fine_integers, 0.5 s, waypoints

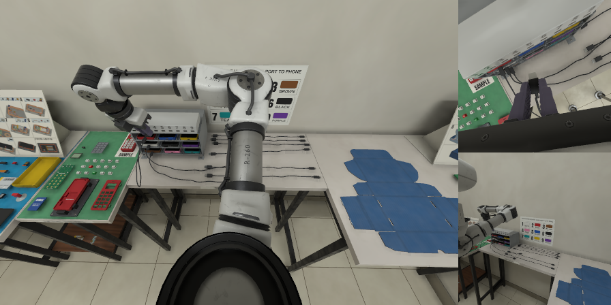R 696 293 220, 32 -10 -94, -29 -96 0, 15. Base. Head 0 49. Camera 248 0 619, 66 0 -75, 0 -100 0
69646,29312,22036,30124,-4383,5218,1465,0,0,0,-17,8499

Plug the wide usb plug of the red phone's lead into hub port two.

72593,35869,18664,30900,-355,5533,0,4,0,0,-38,8496
